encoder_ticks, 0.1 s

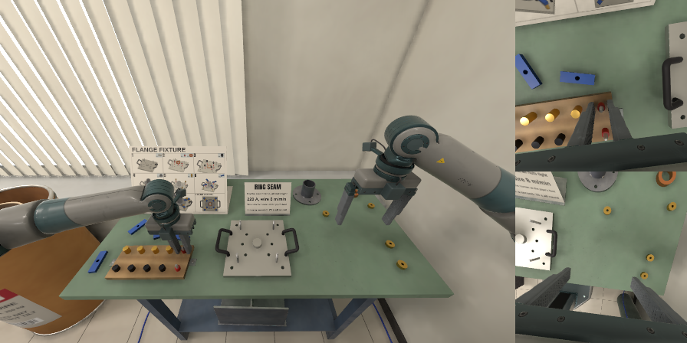R joints 71 55 -50 127 -84 115 -111, 468 -306 352, 0 0 -100, 0 -100 0, 128. L joints 73 55 -84 126 77 -89 71, 475 262 180, 0 0 -100, 0 -100 0, 26. Torso joints 715. Base. Head 0 35. Camera 143 0 757, 81 0 -58, 0 -100 0
2858,2679,1475,3494,1092,3361,788,128,2877,2670,1089,3484,2925,1035,2858,26,715,0,0,2048,2048,2451

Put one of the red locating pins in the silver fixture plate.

2858,2679,1475,3494,1092,3361,788,128,2877,2670,1089,3483,2926,1035,2857,21,715,0,0,2048,2048,2451
